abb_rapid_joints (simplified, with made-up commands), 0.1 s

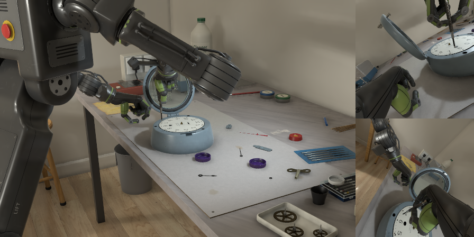R joints 36 51 -61 124 41 -53 20, 395 -101 135, 8 7 -99, 67 73 10, 0, tips 17 35 107, 19 53 108, 7 45 63, -10 43 56, -22 41 51. L joints 49 40 -97 98 -13 -25 93, 449 45 26, 16 -34 -93, -83 47 -31, 3, tips 17 -34 107, 18 -60 107, 6 -43 74, -10 -40 66, -21 -39 59. Torso joints 472. Base. Camera -638 -989 554, 74 59 -33, 61 -79 -4
T_ROB_R: MoveAbsJ [36.1,51.2,-60.9,124.4,41.1,-53.0,20.3], v10, fine, tool0;
T_ROB_R: g_MoveTo 0.0;
T_ROB_R: Set_thumb [16.9,35.5,106.7];
T_ROB_R: Set_index [18.9,52.5,108.2];
T_ROB_R: Set_middle [6.6,44.7,62.8];
T_ROB_R: Set_ring [-10.4,42.9,56.1];
T_ROB_R: Set_little [-21.7,41.5,51.1];
T_ROB_L: MoveAbsJ [49.2,40.3,-96.6,98.4,-13.4,-25.2,92.6], v10, fine, tool0;
T_ROB_L: g_MoveTo 2.7;
T_ROB_L: Set_thumb [17.4,-33.9,106.6];
T_ROB_L: Set_index [18.3,-59.7,107.4];
T_ROB_L: Set_middle [6.1,-43.4,74.2];
T_ROB_L: Set_ring [-10.0,-40.2,66.2];
T_ROB_L: Set_little [-21.4,-39.3,59.4];
Set_torso [471.7];
Set_base [0.0,0.0,0.0];

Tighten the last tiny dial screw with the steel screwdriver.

T_ROB_R: MoveAbsJ [29.9,43.9,-57.5,128.3,20.2,-69.0,42.6], v300, fine, tool0;
T_ROB_R: Set_thumb [18.6,48.4,99.7];
T_ROB_R: Set_index [22.0,40.5,100.2];
T_ROB_R: Set_ring [-10.6,43.0,55.8];
T_ROB_R: Set_little [-21.2,41.2,51.7];
T_ROB_L: g_MoveTo 2.9;
T_ROB_L: Set_thumb [17.3,-33.7,106.7];
T_ROB_L: Set_index [18.2,-59.8,107.5];
T_ROB_L: Set_middle [6.0,-43.3,73.4];
T_ROB_L: Set_little [-21.1,-39.3,59.5];
